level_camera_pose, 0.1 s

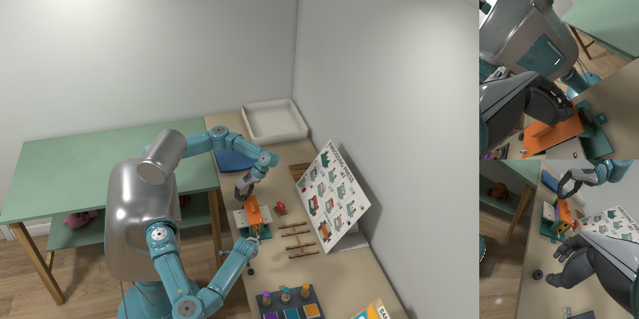R 2 1325 961, 0 100 1, 32 -1 95, 37, tips 15 21 124, 24 73 125, 6 73 125. L -17 1306 1274, 0 100 -1, 93 1 36, 15, tips 23 -29 124, 25 -63 126, 5 -56 123. Base. Camera 1423, -2 65 76, 100 3 0
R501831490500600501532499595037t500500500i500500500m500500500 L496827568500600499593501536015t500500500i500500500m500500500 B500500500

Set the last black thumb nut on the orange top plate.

R501832490500600501532499595037 L495826569500600500594500535001t493487497i498511497m501501500
